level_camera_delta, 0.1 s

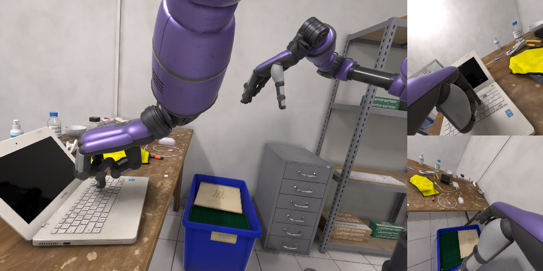R 283 17 952, 0 100 0, -70 0 72, 168, tips 26 -18 216, 37 182 218, 7 183 219, -22 184 213, -49 181 180. L -265 302 534, -22 97 6, 96 21 17, 0, tips 37 -77 140, 31 -82 217, 10 -77 130, -17 -70 116, -39 -68 104. Camera 350, 3 22 97, 99 -13 0

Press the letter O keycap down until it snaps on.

L497505502t500500501i500498501m500500500r500500500l500500501
